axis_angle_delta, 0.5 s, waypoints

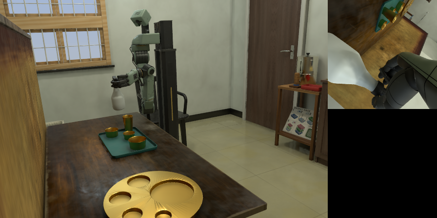R 344 378 952, 97 -22 -8, 21 97 -15, 45, tips 19 21 149, 31 89 150, 9 80 149, -14 51 69. Base. Camera 482 2033 1185, -26 -93 -25, -96 28 -5

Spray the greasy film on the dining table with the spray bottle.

position: -10.9 3.5 4.0; rotation: -0.32 0.01 0.95 7.6; gripper: 3.0; thumb: -0.1 0.7 -0.1; index: 0.0 -0.4 0.0; middle: -0.1 -0.1 0.0; ring: 0.0 0.0 0.0
base: 0.0 0.0 0.0
